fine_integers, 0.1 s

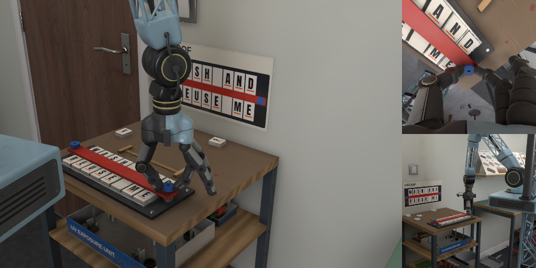R 500 -119 58, 0 0 -100, 44 -90 0, 20, tips 0 -23 175, 30 95 176, 0 20 178, -30 97 176. Base. Camera -215 -483 524, 85 34 -40, 38 -92 2
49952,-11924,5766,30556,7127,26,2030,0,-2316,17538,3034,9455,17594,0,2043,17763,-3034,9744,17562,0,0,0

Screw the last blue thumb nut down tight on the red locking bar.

49958,-11921,5754,31364,-751,8,526,0,-1162,17149,3034,9431,17606,0,258,17090,-3034,9709,17579,3,2,-1
